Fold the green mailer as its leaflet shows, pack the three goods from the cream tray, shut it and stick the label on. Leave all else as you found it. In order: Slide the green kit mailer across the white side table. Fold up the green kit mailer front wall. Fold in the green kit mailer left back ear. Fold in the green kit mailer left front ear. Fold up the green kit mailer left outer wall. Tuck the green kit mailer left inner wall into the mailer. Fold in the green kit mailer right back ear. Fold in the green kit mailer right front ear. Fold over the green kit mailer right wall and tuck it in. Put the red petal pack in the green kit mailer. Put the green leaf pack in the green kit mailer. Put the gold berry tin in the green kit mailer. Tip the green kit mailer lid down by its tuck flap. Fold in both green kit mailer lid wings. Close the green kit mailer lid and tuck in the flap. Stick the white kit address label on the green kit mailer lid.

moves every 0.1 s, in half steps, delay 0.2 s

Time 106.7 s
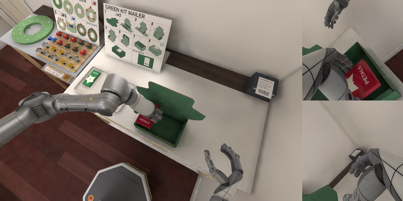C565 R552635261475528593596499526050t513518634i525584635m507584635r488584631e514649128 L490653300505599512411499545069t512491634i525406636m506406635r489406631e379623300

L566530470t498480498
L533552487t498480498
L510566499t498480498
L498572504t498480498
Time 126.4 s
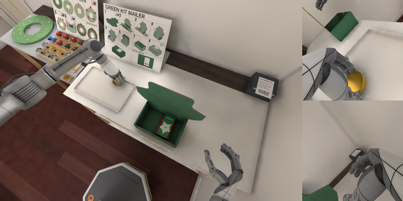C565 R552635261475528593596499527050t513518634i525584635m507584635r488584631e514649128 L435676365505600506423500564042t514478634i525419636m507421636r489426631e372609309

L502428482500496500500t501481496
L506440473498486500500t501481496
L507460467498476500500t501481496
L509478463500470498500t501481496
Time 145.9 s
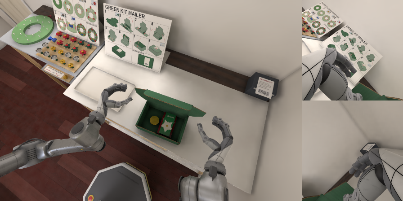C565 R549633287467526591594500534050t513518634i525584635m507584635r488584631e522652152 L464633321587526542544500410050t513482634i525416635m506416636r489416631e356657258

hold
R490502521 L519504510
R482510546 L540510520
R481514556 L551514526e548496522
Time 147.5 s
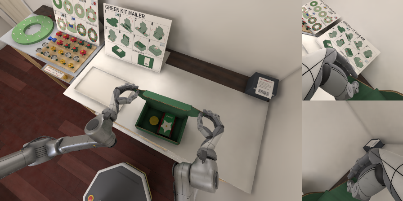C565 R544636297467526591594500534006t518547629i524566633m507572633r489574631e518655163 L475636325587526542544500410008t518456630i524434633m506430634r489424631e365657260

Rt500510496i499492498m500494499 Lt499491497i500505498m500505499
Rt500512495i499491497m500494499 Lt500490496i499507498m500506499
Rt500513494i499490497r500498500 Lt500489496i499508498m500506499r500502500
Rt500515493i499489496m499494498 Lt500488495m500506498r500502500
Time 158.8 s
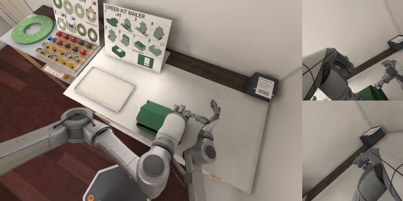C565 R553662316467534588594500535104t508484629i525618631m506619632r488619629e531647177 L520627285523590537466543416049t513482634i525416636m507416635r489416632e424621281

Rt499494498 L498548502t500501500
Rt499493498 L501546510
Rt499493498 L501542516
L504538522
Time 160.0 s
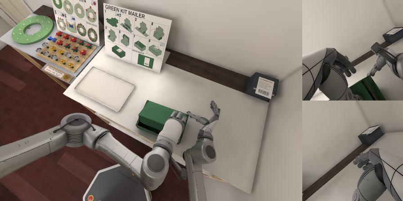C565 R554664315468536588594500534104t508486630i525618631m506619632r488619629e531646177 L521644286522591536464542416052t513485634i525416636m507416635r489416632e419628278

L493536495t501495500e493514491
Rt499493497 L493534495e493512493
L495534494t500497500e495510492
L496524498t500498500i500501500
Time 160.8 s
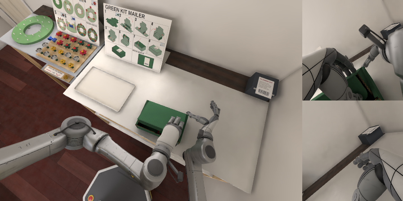C565 R554664315468536588594500534104t508484630i525618631m506619632r488619629e531647177 L520655284523590537465543417052t513483634i525415635m507414635r489416632e417631276

L491502493t500501500i500496500m500498501r500493500
Rt499492496 L482502484498498500500t499504500i500492500m500494501r500492500
Rt499492496 L478500478t499504500i500493500m500495500
L478500476500496500500t500503499m500497499r500498500
Rt500497499 L482516476t500503499i500500499
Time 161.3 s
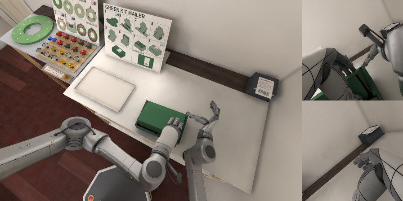C565 R554664315468536588594500534104t508481628i525618631m506619632r488619629e531647176 L518656282523590537465543416060t513486634i525411636m506410636r489410631e416633276

Rt500504502 L486532475t500502500i500501500
Rt501506503 L490536483i500502500
R502496498t501506503 L495528490i500502501m500504500e496504496
R522478496504504502500 L495520494i500502500m499505500
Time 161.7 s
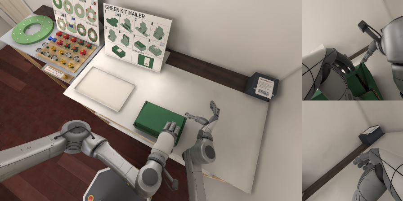C565 R553664315468536588594500534104t507478627i525618631m506619632r488619629e531647176 L515659277522590537467543416068t512490634i525407635m507404635r489407631e415636273

R541456490510508503500 L496518496i500502500m500506500
R542436474516514505500t500501500e497504484 L496512496m500507500
R528430459518520504500e480518476 L498502496m500507500
R513450469512516503500 L498480496i500499500m500507499
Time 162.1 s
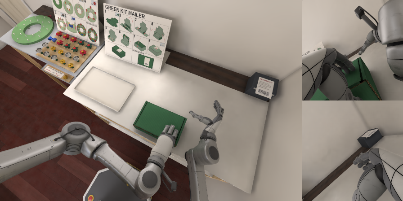C565 R560658314471531590595500531104t508484630i525618631m506619632r488619629e531646174 L514664276522590537467543416067t512490634i525409635m506405635r489407631e414637271

R501480488506506501500 L494458499m500507499
R498494500 L483448510498504500500m500501500
L466452523498510502500m500497501e472484543
L445458537497516506500e443482561
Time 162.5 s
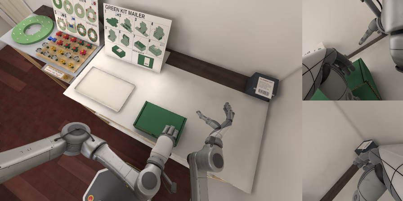C565 R563650309478524595597500522104t508484630i525618631m506619632r488619629e529648171 L514660275522590537467543416064t512490634i525408635m506412635r489407631e414637272

L426464549495522507500e418482570
L419468554495524507500m500499500e402478571
L417468554495524509500e400472567
L419468554495524509500e397464562
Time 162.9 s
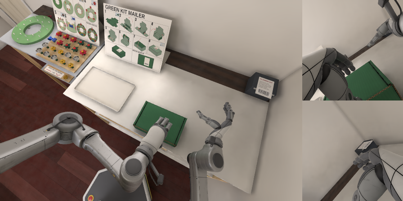C565 R563650309478524595597500523104t508484630i525618631m506619632r488619629e529649172 L503652283523592532456539419065t512490634i525408635m506409636r489407631e403634284

L421468553495524509500e393458556
L421466553495524509500e390448552
L419466554495524507500e388442544
L419468554495524507500e385434537
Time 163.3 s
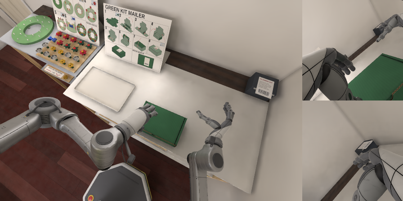C565 R563650309478524595597500523104t508484630i525618631m506619632r488619629e529649171 L486645294522594524439533428066t512490634i525408635m506408635r489407631e380626298

L422468551495522507500e392430528
L449478533496514504500
L481490512
hold
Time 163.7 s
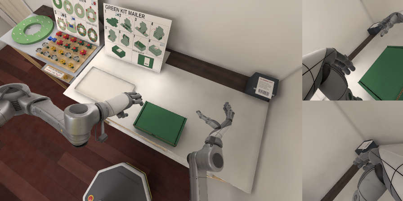C565 R563650309478524595597500523104t508484630i525618631m506619632r488619629e529649171 L470639306521596517426527439066t512490634i525408635m506408635r489407631e356613306

hold
hold
hold
L496500498
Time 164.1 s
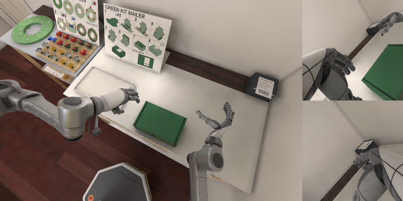C565 R563650309478524595597500523104t508484630i525618631m506619632r488619629e529649171 L468638307521597516424526440066t512490634i525408635m506408635r489407631e353610307

R496496500
L498500500
hold
hold
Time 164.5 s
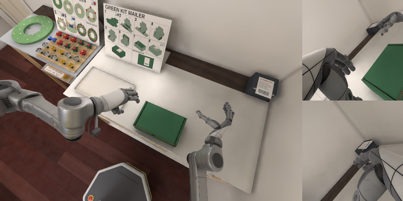C565 R562650309478524595597500523104t508484630i525618631m506619632r488619629e529649172 L467638307521597516424526440066t512490634i525408635m506408635r489407631e352611306

hold
B503499500
B511497499
B523494498
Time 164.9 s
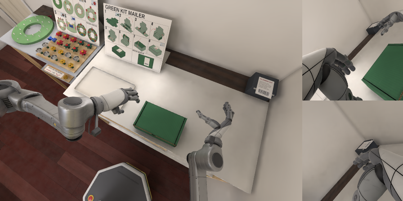C565 R562649309478524595597500523104t508484630i525618631m506619632r488619629e529649172 L467638308521597516424526440066t512490634i525408635m506408635r489407631e352611307

R504504504 B534491498
B541489497
B543488497
B539490497
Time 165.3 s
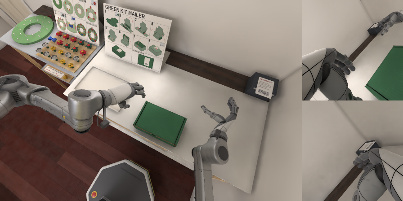C565 R571649317479524595598500522104t508484630i525618631m506619632r488619629e535649179 L475638316521597516424526441066t512490634i525408635m506408635r489407631e359611314

B530492498
L491494491 B517495499
hold
hold
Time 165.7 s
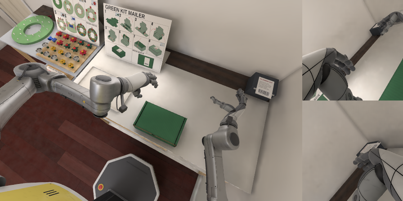C565 R583650328479524595598500521104t508484630i525618631m506619632r488619629e547649190 L488638328520597515423526441066t512490634i525408635m506408635r489407631e372611328

hold
hold
hold
hold
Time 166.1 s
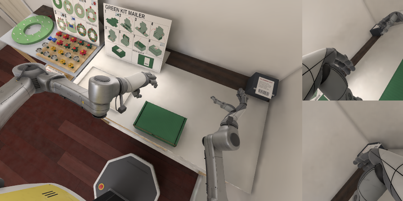C565 R582649327479523595598500521104t508484630i525618631m506619632r488619629e547649190 L487638327521596516423526441066t512490634i525408635m506408635r489407631e372611328

hold
hold
hold
hold
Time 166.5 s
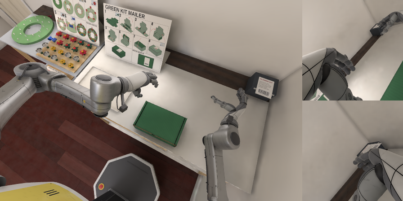C565 R583650328479524595598500521104t508484630i525618631m506619632r488619629e547649191 L487638327521597516423526441066t512490634i525408635m506408635r489407631e372611328

R524492502490498475500t500503502i500498502m500496502r500495502
R551486503479498450500t501506504i500494504m500493503r500492503
R562482502477498442500t501509504i500491504m500490503r500490502e553458513
R560486501476496440500t501510502i500489502m500489501r500489501e549458514
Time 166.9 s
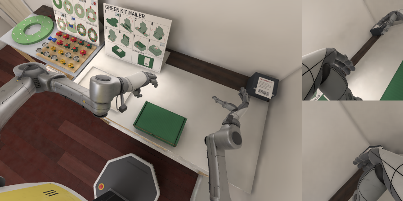C565 R586649328482531593597489522104t508485631i525618632m506616634r488616630e549647191 L487638327521597516423526441066t512490634i525408635m506408635r489407631e372611328

R558486503476496440500t502511501i500490500m500489500r500489500e541460514
R560486503476498440500t501507500i500491499m500490500r500489500e534466519
R564494498477498442500t500502500i500492500m500490500r500490500
R566500496477496444500t500503500i500491500m500490500r500490500
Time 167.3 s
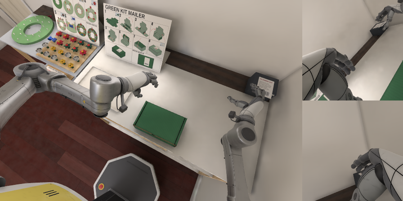C565 R600647328499552585583453530088t510499634i525603635m506602635r488602631e559639193 L487638327521597516423526441066t512490634i525408635m506408635r489407631e372611328

R562506492482496451500t501506500i500490500m500489500r500490500
R556508493484498459500t502509500i500490500m500489500r500489500
R553514491485500463500t502510500i500490500m500489500r500489500
R561520486482500459500t502511500i500489500m500489500r500489500
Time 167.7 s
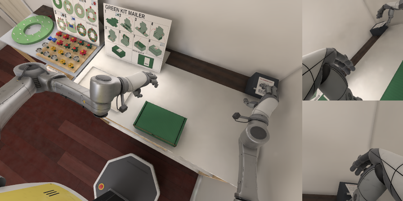C565 R615649327520561576559430541070t511504634i525591635m506589635r488589631e560637197 L487638327521597516423526441066t512490634i525408635m506408635r489407631e372611328

R567536482480498454500t502511500i500489500m500495500r500495500
R549524487487498463500t502511500i500495500m500495500r500495500
R522508494t502511500i500495500m500496500
R506496495500504496500t500501500i500498500m500498500
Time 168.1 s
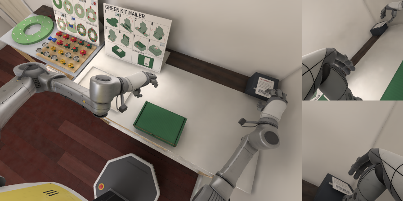C565 R630654324537562569534422552044t513518634i525577636m506578635r488577631e543646216 L487638327521597516423526441066t512490634i525408635m506408635r489407631e372611328

Rt500505499i500493499m500496499
Rt500501500i500499500m500499500
Rt501504500
Rt500504500i500499500m500499500
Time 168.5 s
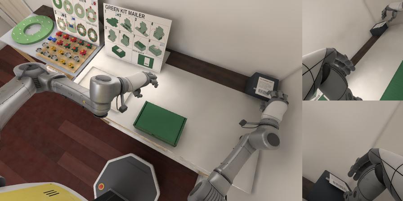C565 R632655324541562567532421552032t514525634i525572635m506573635r488575631e541646220 L487638327521597516423526441066t512490634i525408635m506408635r489407631e372611328

Rt501511498i499494499m500497499
R500494498t500499500i500501500m500501500
Rt500498501
hold
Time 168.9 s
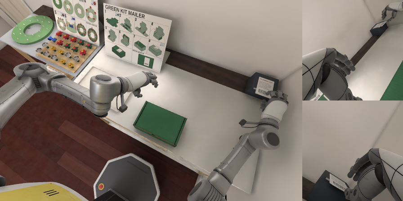C565 R632655324541562567532421552023t516532633i524570635m506572635r488575631e541646220 L487638327521597516423526441066t512490634i525408635m506408635r489407631e372611328

hold
hold
R503516508500498500500
R506534518
R506532526
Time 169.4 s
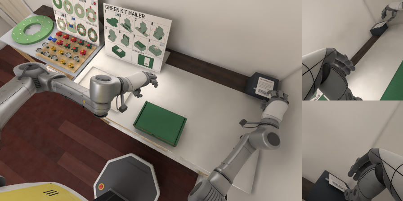C565 R632655324541562567532421552030t515528634i525574635m506574635r488575631e541646220 L487638327521597516423526441066t512490634i525408635m506408635r489407631e372611328

R509520527
R511508529
R511500527
R506496518
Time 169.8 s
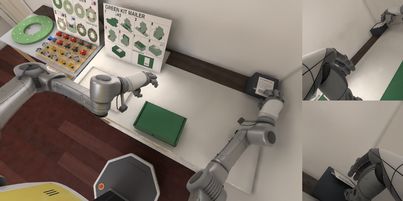C565 R634661329540561568531421553030t515528634i525574635m506574635r488575631e540641230 L487638327521597516423526441066t512490634i525408635m506408635r489407631e372611328

hold
hold
Rt500502500i500499500m500499500r500498500
Rt501506500i500495500m500495500r500495500
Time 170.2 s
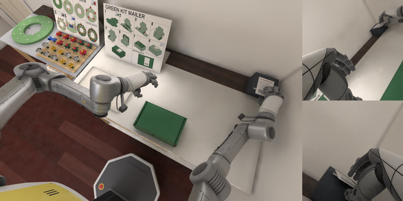C565 R636662333540561568532421553030t515528634i525574635m506574635r488575631e542636236 L487638327521597516423526441066t512490634i525408635m506408635r489407631e372611328

hold
Rt501505500i500495500m500495500r500495500
Rt501504500i500495500m500495500r500495500
Rt501504500i500495500m500495500r500495500
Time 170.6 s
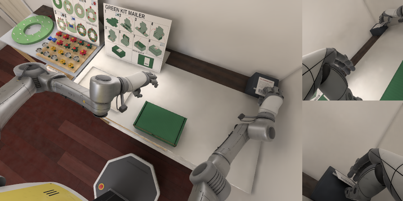C565 R636662333540562568532421553021t516533634i525570635m506570635r488570631e542637236 L487638327521597516423526441066t512490634i525408635m506408635r489407631e372611328

Rt501504500i500495500m500495500r500495500
Rt501504500i500495500m500495500r500495500
Rt501504500i500495500m500495500r500495500
Rt501504500i500495500m500495500r500495500
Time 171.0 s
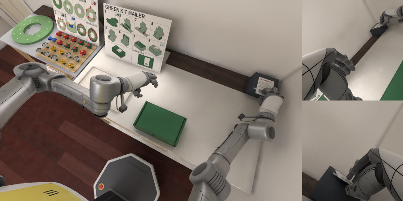C565 R636662333540562568532421553010t516538634i525564635m506564635r488564631e542637236 L487638327521597516423526441066t512490634i525408635m506408635r489407631e372611328

Rt501504500i500496500m500499500r500495500
Rt501505500i500500499r500496500
Rt500504499i499496499m500497499r500495500
Rt501511496i498492497m500495498r500498499
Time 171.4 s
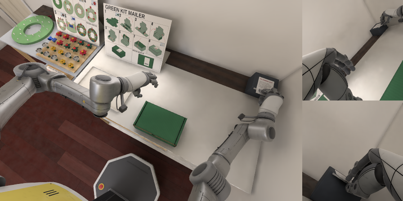C565 R636662333540561568532421553004t517540635i525560636m506560636r488558632e542637235 L487638327521597516423526441066t512490634i525408635m506408635r489407631e372611328

Rt502517493i498489496m500493497r500496498
Rt502518493i498490496r500496498
Rt501515494i498489496
Rt501514494m500494497
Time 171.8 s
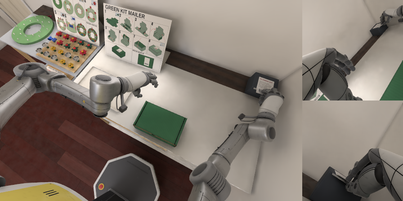C565 R636661333540561568531421553000t517543634i525558636m506559636r488557632e542636236 L487638327521597516423526441066t512490634i525408635m506408635r489407631e372611328

Rt501514495
Rt501514495
Rt501514495r501496498
R498502496500500500500t500514495 Lt500502500i500498500m500498500r500498500
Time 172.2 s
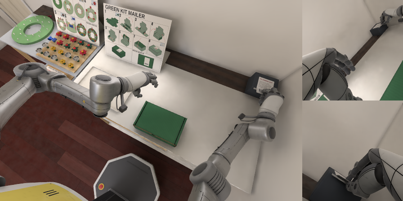C565 R636661333541561568531421552000t517544634i525558636m507559635r488557632e542636236 L487638327521597516423526441066t512490634i525408635m506408635r489407631e372611328

R498492498504500498500t500514495i498490496 Lt499505500i500495500m500494500r500495500
R498482498508500495500t500514495 Lt499508500i500492500m500491500r500492500
R495474494512500495500t500514494 Lt498510500i500490500m500490500r500490500
R493468491513500493500t500514495m499496499 Lt498511500i500489500m500490500r500489500
R493462485513500493500t500513495r499500500 Lt498511499m500489499r500491500
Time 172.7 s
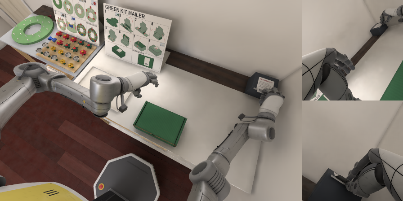C565 R636660333542558570529419550000t518544634i524557635m507558635r489556631e542636236 L487638327521597516423526441076t511495634i525403636m506403636r489402631e372611328

R488456481511502493500t500512495r500501500 Lt499510498i500490499m500489499r500490499
R480454474510500495500t499512496m500496498 Lt499510496i500490496m500489497r500489497
R471452465510500495500t499512496 Lt499510494i500488494m500490495r500489495
R458454454t499513496 Lt499508495m500492495r500491495
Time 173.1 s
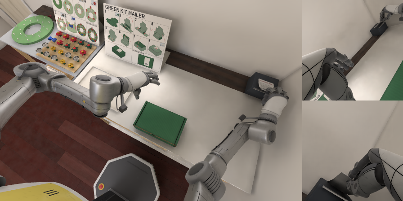C565 R635652331545550575525413543000t518545633i524557635m506558635r489554630e538639235 L487638327521597516423526441103t509509633i525390635m507389635r489389631e372611328

R443458449502498498500t499513495e466548435 Li500495497r500495497
R429464452500494500500t499512495
R420470463498488502500t499512495
R411478476496482502500t499512495
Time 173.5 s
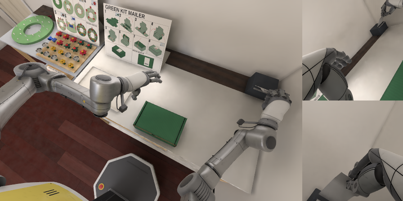C565 R626643322546546576523411540000t518545634i524557635m506558635r489554630e531650223 L487638327521597516423526441104t508519628i525378629m507378630r489377626e372611328

R406484484494478503500t498512495
R403488491492476503500t498512496e533500419
R407490492492476505500t498512496
R439492495496482502500t498512496
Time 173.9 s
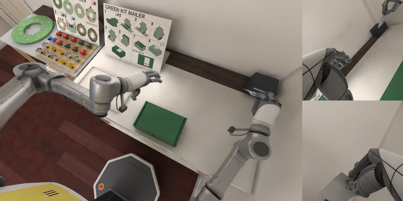C565 R607638317537550579520413545000t518545633i524557635m506558635r489554630e533655202 L487638327521597516423526441104t508520627i525378629m507377629r489377626e372611328

Rt498512495
Rt498512495
Rt498512495
Rt497512496i499492497
